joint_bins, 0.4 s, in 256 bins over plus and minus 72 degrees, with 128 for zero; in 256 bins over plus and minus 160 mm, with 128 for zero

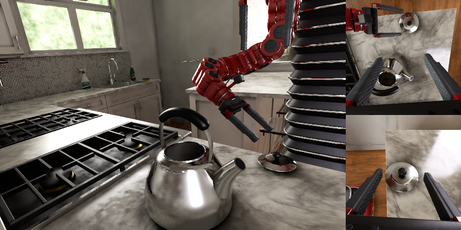R joints -6 5 31 18 114 -31 95, 524 -126 88, 14 81 -57, 98 -17 0, 80. L joints 15 38 -29 3 -159 38 -131, 583 -115 334, 0 0 -100, 0 100 0, 80. Torso joints 852. Camera 1079 20 326, -72 -62 -29, -63 77 -9

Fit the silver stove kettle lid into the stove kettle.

125 128 125 127 125 129 125 127 128 128 128 128 128 128 128 255 128
